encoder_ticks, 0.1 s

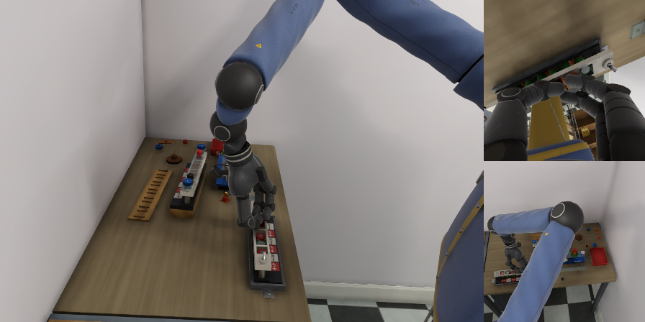R joints 116 8 -120 113 -70 32 -86, 562 2 72, -26 -25 -93, 8 -97 24, 0, tips 0 -11 159, 15 9 161, -15 4 159. Torso joints 590. Base. Camera 265 726 611, 40 -80 -45, -87 -48 8
3370,2142,685,3334,1255,2410,1073,0,0,-11,159,15,9,161,-15,4,159,590,0,0,2048

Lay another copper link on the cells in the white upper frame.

3373,2157,694,3360,1268,2370,1098,0,0,-7,156,15,1,156,-15,2,158,590,0,0,2048
